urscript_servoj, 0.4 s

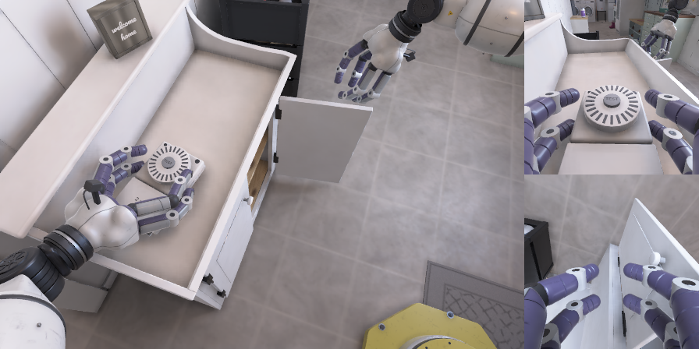R joints 93 15 -95 49 -72 66 49, 996 -94 564, 14 38 -91, -94 33 0, 39, tips 29 -32 234, 29 32 234, -29 32 234, -29 -33 234. L joints -40 127 3 83 -141 -52 -30, 848 566 731, 54 -75 -38, -81 -59 0, 108, tips 29 67 234, 29 -66 234, -29 -75 234, -29 75 234. Torso joints 313. Camera 419 487 1432, 41 -18 -89, -42 -91 -1
servoj([1.6161, 0.2646, -1.6562, 0.8543, -1.2613, 1.1527, 0.8604]) # right
rq_move(205) # right
set_thumb([0.029, -0.032, 0.234]) # right
set_index([0.029, 0.032, 0.234]) # right
set_middle([-0.029, 0.032, 0.234]) # right
set_ring([-0.029, -0.033, 0.234]) # right
servoj([-0.6932, 2.2220, 0.0546, 1.4524, -2.4615, -0.9075, -0.5307]) # left
rq_move(118) # left
set_thumb([0.029, 0.067, 0.234]) # left
set_index([0.029, -0.066, 0.234]) # left
set_middle([-0.029, -0.075, 0.234]) # left
set_ring([-0.029, 0.075, 0.234]) # left
set_torso([0.313])

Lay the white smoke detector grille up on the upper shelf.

servoj([1.6163, 0.2643, -1.6570, 0.8547, -1.2621, 1.1529, 0.8614]) # right
set_thumb([0.029, -0.033, 0.234]) # right
set_index([0.029, 0.033, 0.235]) # right
set_middle([-0.029, 0.033, 0.235]) # right
set_ring([-0.029, -0.032, 0.235]) # right
servoj([-0.5659, 2.2487, -0.0129, 1.4981, -2.4801, -0.9119, -0.4671]) # left
rq_move(117) # left
set_index([0.029, -0.068, 0.234]) # left
set_middle([-0.029, -0.057, 0.234]) # left
set_ring([-0.029, 0.057, 0.234]) # left
